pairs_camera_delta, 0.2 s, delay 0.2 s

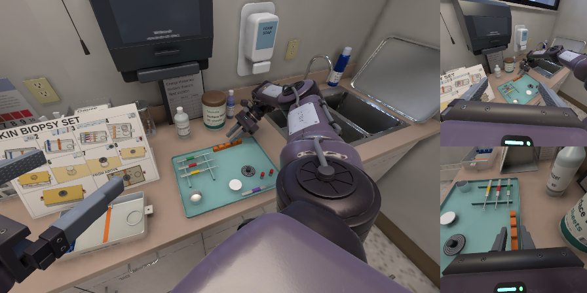R 48 -41 838, -70 67 23, -41 -65 64, 28. L -180 33 225, 29 -44 85, 95 26 -19, 110. Base. Head -53 45. Camera 626, 0 -70 -71

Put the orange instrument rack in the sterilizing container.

R: position x=-3 y=+1 z=-2 rotation rx=+0.0 ry=+0.1 rz=+0.0 | L: position x=+0 y=+0 z=+0 rotation rx=+0.1 ry=+0.0 rz=+0.0 | base forward=+0 left=+0 turn_left=+0.0
